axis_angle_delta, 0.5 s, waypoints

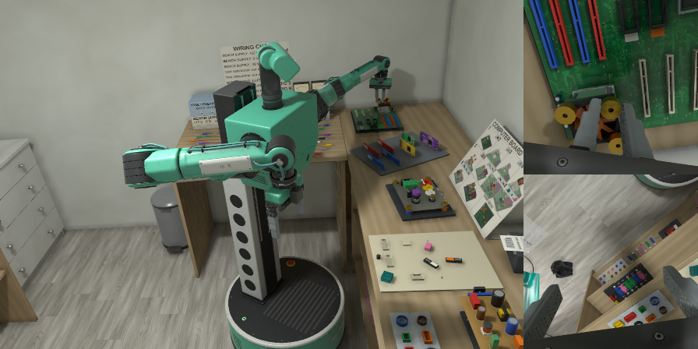R 382 -453 359, 0 0 -100, 0 100 0, 110. L 75 985 104, 0 0 -100, -98 -18 0, 22. Base. Camera 932 -1242 1085, -53 68 -51, 82 56 -11

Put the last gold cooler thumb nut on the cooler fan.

right position: 0.0 0.0 0.0; rotation: 0.92 0.38 -0.03 0.1
left position: 0.2 0.0 0.0; rotation: 0.00 0.00 -1.00 66.0; gripper: 1.7
base: 0.0 0.0 0.0
